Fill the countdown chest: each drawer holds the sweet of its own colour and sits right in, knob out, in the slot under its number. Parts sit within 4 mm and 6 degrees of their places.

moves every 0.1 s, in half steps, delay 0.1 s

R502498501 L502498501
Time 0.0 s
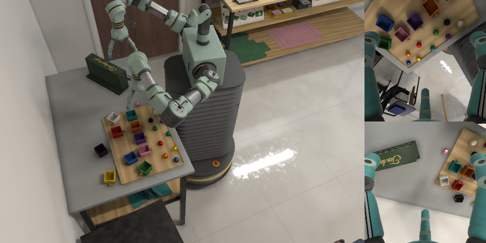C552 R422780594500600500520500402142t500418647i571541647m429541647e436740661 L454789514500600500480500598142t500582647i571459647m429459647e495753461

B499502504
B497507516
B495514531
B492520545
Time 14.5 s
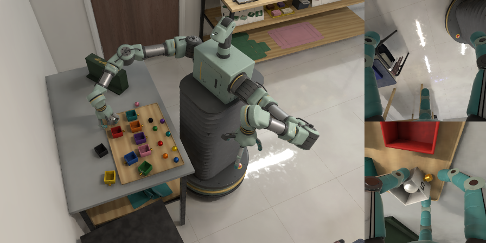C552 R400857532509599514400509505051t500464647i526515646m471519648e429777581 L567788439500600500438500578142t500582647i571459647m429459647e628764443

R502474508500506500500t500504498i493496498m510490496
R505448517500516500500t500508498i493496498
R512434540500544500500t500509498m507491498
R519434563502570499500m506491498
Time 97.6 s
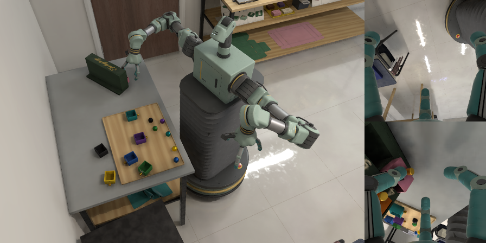C552 R424852619484593466598519506067t500458647i536521646m464521647e482798689 L567788440500600500438500578142t500582647i571459647m429459647e628763443

R492496488
R493496492
R496498495
R499498498
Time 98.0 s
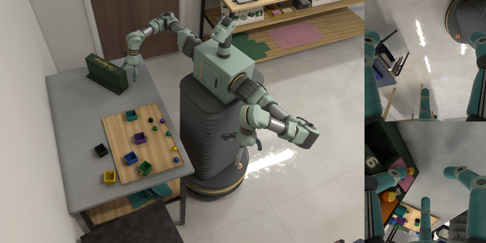C552 R423852617485593466598519506067t500458647i536521646m464521647e480799688 L567788440500600500438500578142t500582647i571459647m429459647e628763443

hold
hold
R516488520502500499500
R528472538505500496500
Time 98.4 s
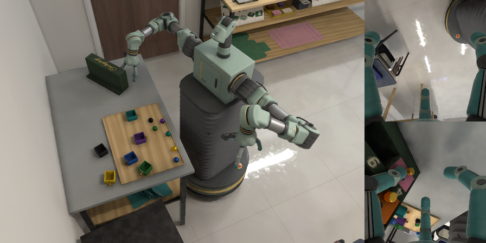C552 R423852617485593466598519506067t500458647i536521646m464521647e480798688 L567788440500600500438500578142t500582647i571459647m429459647e628763443

R534442544515500494500
R528412538522500489500e490464503
R521392527528500488500e462454490
R514382519530500487500e444448481
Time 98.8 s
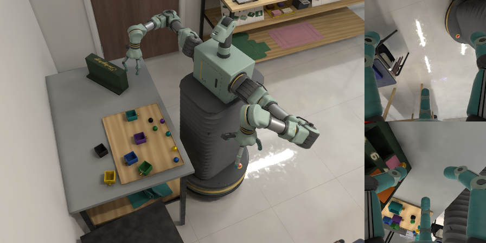C552 R428839625489597477599513508067t500458647i536521646m464521647e481794689 L567788440500600500438500578142t500582647i571459647m429459647e628763443

R511382516530500487500e436444475
R512384513529500485500e433446472
R512396513525500486500
R511414509522500489500
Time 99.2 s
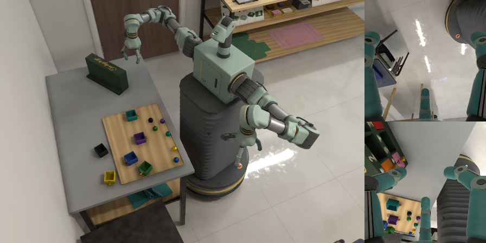C552 R430818628497600494599504509067t500458647i536521646m464521647e471784685 L567788440500600500438500578142t500582647i571459647m429459647e628763443

R507446504
R504474501507500496500
hold
hold
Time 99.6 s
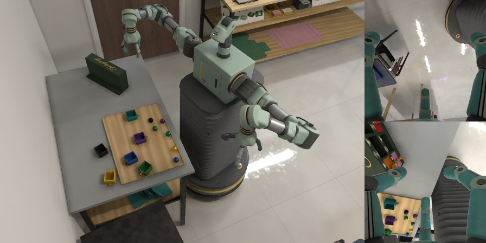C552 R431812629500600500600500509067t500458647i536521646m464521647e467781682 L567788440500600500438500578142t500582647i571459647m429459647e628763443

hold
B500500501
B501502510
B502505526
B503507543
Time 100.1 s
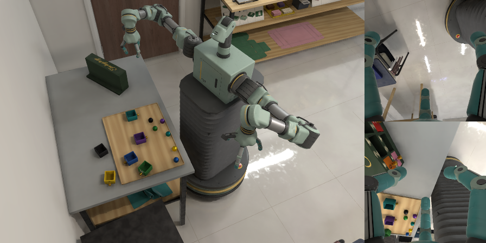C552 R430812626500600500599500511067t500458647i536521646m464521647e463781678 L569788440500600500436500577142t500582647i571459647m429459647e633763444

B503509556
B503511563
B504512563
B504510557
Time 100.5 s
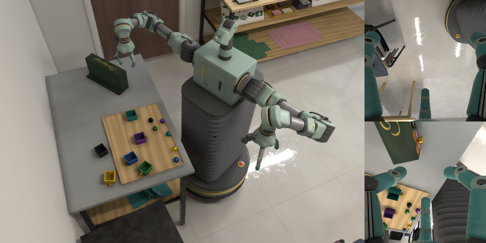C552 R424812599500600500596500528067t500458647i536521646m464521647e447781655 L593788439500600500424500565142t500582647i571459647m429459647e655763455

B503508545
B501505529
hold
hold
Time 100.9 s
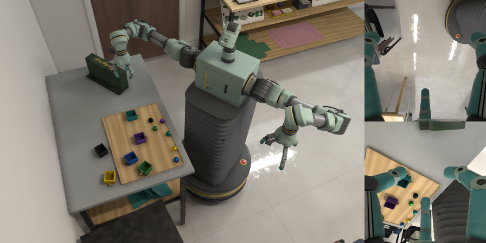C552 R423812580500600501592500539067t500458647i536521646m464521647e441781642 L610788440500600500417499556142t500582647i571459647m429459647e667764462

hold
hold
hold
hold
